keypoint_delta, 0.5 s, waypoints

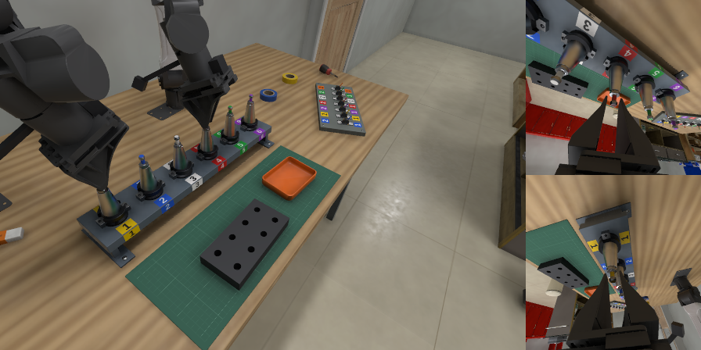R -236 329 308, 26 91 33, -78 -1 63, 21. L -94 329 504, 42 90 -10, 24 0 97, 20. Camera 472, 6 69 72, 100 -9 0

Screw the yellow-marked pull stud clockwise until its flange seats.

R495500505495500501530500479 L502500507495501466499501507
